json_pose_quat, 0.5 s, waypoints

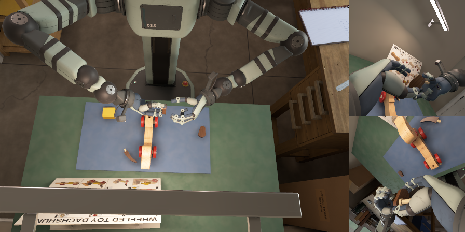R 453 13 258, 1 100 1, 0 1 -100, 45, tips 13 6 105, 20 63 106, 5 64 105, -8 36 47. L 453 53 266, 0 -100 -1, -100 0 0, 42, tips 13 -12 105, 20 -66 105, 5 -67 105, -8 -34 55. Base. Camera 752 6 1065, -32 6 -95, -1 100 6
{"right": {"position": [0.453, 0.013, 0.258], "rotation": [0.709, -0.705, 0.004, -0.003], "gripper": 0.045, "thumb": [0.013, 0.006, 0.105], "index": [0.020, 0.063, 0.106], "middle": [0.005, 0.064, 0.105], "ring": [-0.008, 0.036, 0.047]}, "left": {"position": [0.453, 0.053, 0.266], "rotation": [0.497, 0.500, -0.504, 0.498], "gripper": 0.042, "thumb": [0.013, -0.012, 0.105], "index": [0.020, -0.066, 0.105], "middle": [0.005, -0.067, 0.105], "ring": [-0.008, -0.034, 0.055]}, "base": [0.000, 0.000, 0.000]}

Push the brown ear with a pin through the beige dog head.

{"right": {"position": [0.453, 0.014, 0.259], "rotation": [0.709, -0.705, 0.003, -0.002], "gripper": 0.031, "thumb": [0.014, 0.019, 0.105], "index": [0.019, 0.055, 0.104], "middle": [0.005, 0.059, 0.104]}, "left": {"position": [0.454, 0.026, 0.269], "rotation": [0.510, 0.481, -0.516, 0.492], "gripper": 0.041, "index": [0.020, -0.067, 0.105]}}
